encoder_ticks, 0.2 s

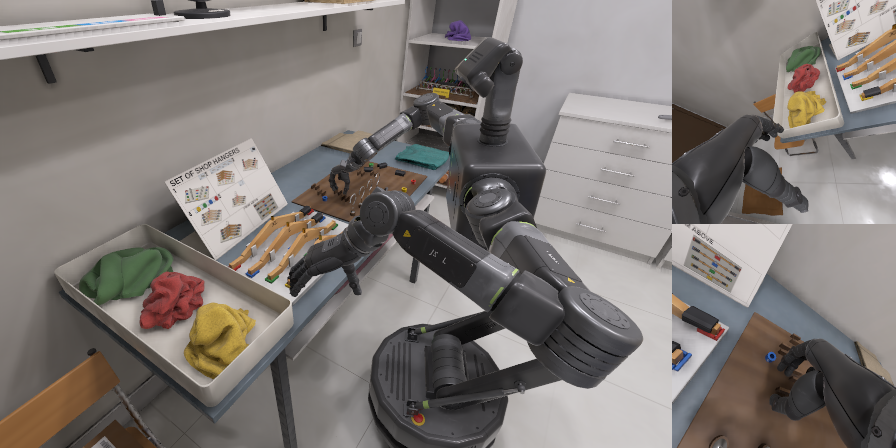R joints 93 74 -111 116 39 -66 92, 455 -392 79, 1 0 -100, 85 -52 1, 36, tips 15 21 124, 23 72 125, 7 72 125, -10 40 66, -22 39 60. L joints 65 101 -41 131 86 -70 36, 355 381 294, 0 0 -100, -100 0 0, 96, tips 15 12 123, 21 -106 124, 4 -106 125, -13 -107 122, -28 -104 102. Torso joints 252. Base. Camera 250 896 806, 14 -81 -57, -99 -17 0
3101,2892,788,3371,2490,1301,3089,36,15,21,124,23,72,125,7,72,125,-10,40,66,-22,39,60,2786,3199,1578,3541,3032,1249,2457,96,15,12,123,21,-106,124,4,-106,125,-13,-107,122,-28,-104,102,252,0,0,2048

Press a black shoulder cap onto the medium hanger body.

3093,2977,796,3359,2495,1345,3036,36,15,21,124,23,72,125,7,72,125,-10,40,65,-22,39,59,2785,3199,1578,3542,3031,1249,2457,96,15,12,123,21,-106,124,4,-106,125,-13,-107,122,-28,-104,102,252,0,0,2048
